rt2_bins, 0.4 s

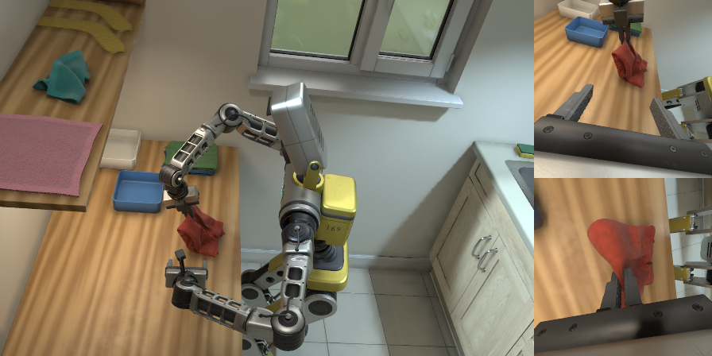R 409 -3 903, -27 -21 -94, -94 -14 31, 7. L 361 260 955, 13 -88 -46, -99 -15 1, 90. Base. Camera 190 1314 2226, -1 -77 -64, -99 -10 14

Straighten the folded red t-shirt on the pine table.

0 145 132 107 128 128 128 244 128 128 128 128 128 128 47 128 128 128
